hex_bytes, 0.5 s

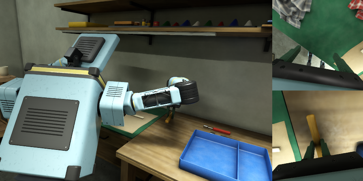R 247 454 1055, 2 100 -1, 90 -2 -43, 21. L -365 344 1233, 0 100 0, 99 0 -11, 110. Base. Camera 513, 1 27 96, 100 -5 0

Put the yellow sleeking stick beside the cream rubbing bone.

7B85B877A8007FE415EAF800800800800800800000800800800
